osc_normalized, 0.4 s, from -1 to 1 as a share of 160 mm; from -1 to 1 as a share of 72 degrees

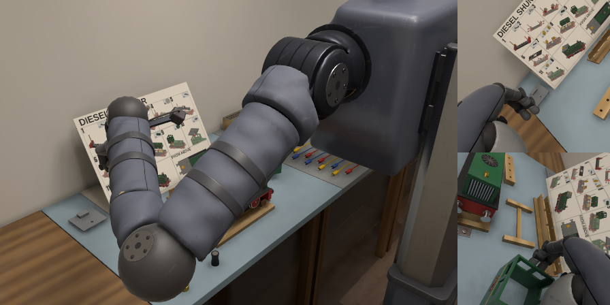R 482 -264 99, 0 0 -100, 44 90 0, 63, tips 15 7 124, 23 85 126, 6 85 125, -10 42 56, -22 42 51. L 437 300 262, 0 0 -100, -94 34 0, 60, tips 15 -9 124, 24 -84 125, 6 -84 125, -10 -40 66, -21 -39 60. Base. Camera -257 766 774, 58 -66 -48, -75 -66 0

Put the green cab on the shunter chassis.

[-0.042, 0.365, 0.342, -0.005, -0.007, 0.057, 0.00, 0.000, 0.000, 0.000, 0.000, 0.000, 0.000, 0.000, 0.000, 0.000, 0.000, 0.000, 0.000, 0.000, 0.000, 0.000, 0.000, 0.000, 0.000, 0.000, 0.000, 0.000, -0.25, 0.000, 0.000, 0.000, 0.000, 0.000, 0.000, 0.000, 0.000, 0.000, 0.000, 0.000, 0.000, 0.000, 0.000, 0.000, 0.000, 0.000, 0.000]
